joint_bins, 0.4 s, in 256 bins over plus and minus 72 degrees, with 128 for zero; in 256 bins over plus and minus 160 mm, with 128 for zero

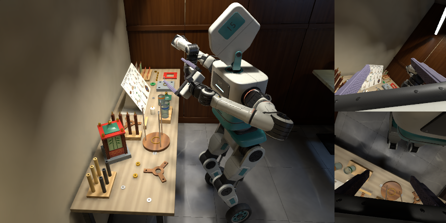R joints 123 43 -83 128 -53 97 -91, 270 -142 337, 0 0 -100, 0 100 0, 128. L joints 127 65 -107 117 14 26 -36, 433 47 566, 23 -97 7, -71 -12 69, 128. Torso joints 340. Base. Camera 761 1080 1060, -22 -80 -56, -96 28 -3

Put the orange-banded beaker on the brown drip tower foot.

128 128 128 128 128 128 128 255 121 132 144 124 82 168 141 255 128 128 128 128
